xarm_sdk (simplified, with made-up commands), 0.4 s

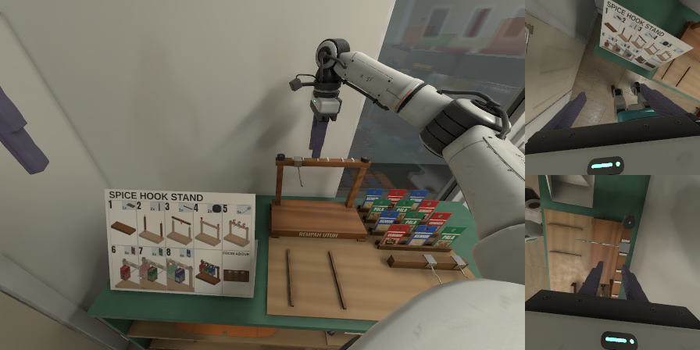R 523 -456 1093, 1 0 -100, 84 -54 1, 44. L 414 150 1279, 0 0 -100, 0 -100 0, 128. Base. Head -30 36. Camera 146 -44 1381, 70 -41 -59, -50 -87 0
right.set_servo_cartesian([523.3, -456.2, 1093.2, 179.5, 0.0, 57.4])
right.set_gripper_position(290)
left.set_servo_cartesian([413.9, 150.5, 1278.7, 180.0, 0.0, 0.0])
left.set_gripper_position(850)
base.move(0.0, 0.0, 0.0)
head.move(-30.1, 36.0)

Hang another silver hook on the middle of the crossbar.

right.set_servo_cartesian([435.2, -502.7, 1109.6, 179.9, 0.0, 57.3])
left.set_servo_cartesian([413.8, 150.5, 1278.8, 180.0, 0.0, 0.0])
base.move(-0.2, 0.0, 0.0)
head.move(-29.9, 36.0)
